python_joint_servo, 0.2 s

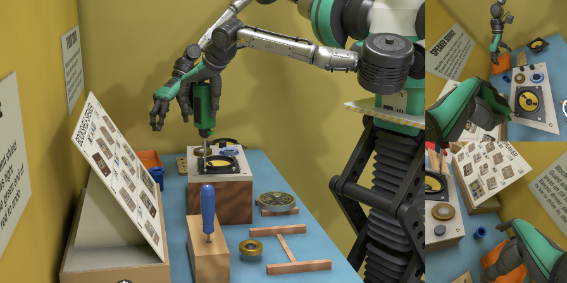R joints -13 111 -23 99 -43 16 142, 425 -481 189, 1 -1 -100, 97 25 0, 96, tips 15 -12 123, 23 104 125, 7 106 126, -10 40 66, -22 39 59. L joints 77 -1 -71 64 84 -66 -25, 481 -188 293, 0 -1 -100, -10 99 -1, 36, tips 16 -21 124, 21 -72 125, 4 -72 125, -13 -69 122, -28 -66 109. Torso joints 373. Base. Camera 1107 858 593, -50 -81 -30, -85 53 -2
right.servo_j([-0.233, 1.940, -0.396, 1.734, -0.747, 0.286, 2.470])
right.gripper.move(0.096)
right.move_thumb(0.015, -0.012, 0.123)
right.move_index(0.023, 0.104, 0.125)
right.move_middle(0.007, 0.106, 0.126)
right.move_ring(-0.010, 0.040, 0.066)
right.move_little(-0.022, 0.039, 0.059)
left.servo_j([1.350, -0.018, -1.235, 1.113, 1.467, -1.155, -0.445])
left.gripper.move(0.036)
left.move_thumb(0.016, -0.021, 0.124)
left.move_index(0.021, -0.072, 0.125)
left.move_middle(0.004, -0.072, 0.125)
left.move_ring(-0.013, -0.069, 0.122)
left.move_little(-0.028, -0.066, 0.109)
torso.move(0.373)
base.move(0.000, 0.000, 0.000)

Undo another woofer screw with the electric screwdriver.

right.servo_j([-0.242, 1.937, -0.385, 1.727, -0.749, 0.290, 2.471])
right.move_index(0.024, 0.106, 0.124)
right.move_middle(0.007, 0.107, 0.126)
left.servo_j([1.341, -0.021, -1.240, 1.101, 1.466, -1.151, -0.453])
left.gripper.move(0.020)
left.move_thumb(0.019, -0.060, 0.109)
left.move_index(0.020, -0.049, 0.118)
left.move_middle(0.005, -0.059, 0.121)
left.move_ring(-0.012, -0.065, 0.121)
